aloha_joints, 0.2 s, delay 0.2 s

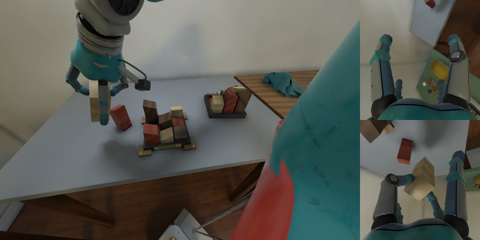R joints 73 48 -84 123 42 -69 30, 452 -111 204, 53 19 -83, 23 91 35, 36, tips 0 -24 122, 81 0 120, 0 25 123, -83 0 119. L joints -13 42 62 139 -73 94 -132, 264 403 393, 65 -55 -52, -75 -55 -36, 126, tips 0 73 123, 73 0 123, 0 -73 123, -73 0 123. Torso joints 513. Base. Head -46 43. Camera 134 -60 352, 51 -52 -68, -72 -70 0
[-0.225, 0.733, 1.081, 2.433, -1.276, 1.649, -2.306, 1.00, 0.000, 0.073, 0.123, 0.073, 0.000, 0.123, 0.000, -0.073, 0.123, -0.073, 0.000, 0.123, 1.281, 0.842, -1.465, 2.141, 0.730, -1.212, 0.519, 0.28, 0.000, -0.024, 0.122, 0.081, 0.000, 0.120, 0.000, 0.025, 0.123, -0.083, 0.000, 0.119, 0.513, 0.000, 0.000, 0.000, -0.799, 0.749]

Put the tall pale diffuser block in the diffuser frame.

[-0.225, 0.733, 1.081, 2.434, -1.277, 1.649, -2.305, 1.00, 0.000, 0.073, 0.123, 0.073, 0.000, 0.123, 0.000, -0.073, 0.123, -0.073, 0.000, 0.123, 1.379, 0.977, -1.388, 2.155, 1.201, -1.404, 0.507, 0.17, 0.000, -0.006, 0.114, 0.085, 0.000, 0.117, 0.000, -0.002, 0.109, -0.085, 0.000, 0.118, 0.513, 0.000, 0.000, 0.000, -0.799, 0.749]
